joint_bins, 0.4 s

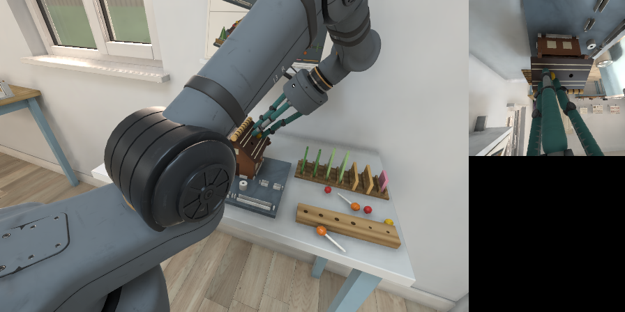R joints 32 -9 47 76 10 93 -21, 605 -74 956, 1 64 -77, -71 -54 -46, 26. Torso joints 734. Base. Camera 48 -207 1248, 77 29 -56, 36 -93 1

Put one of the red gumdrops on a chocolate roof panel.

132 128 125 109 107 151 125 64 128 128 128 128
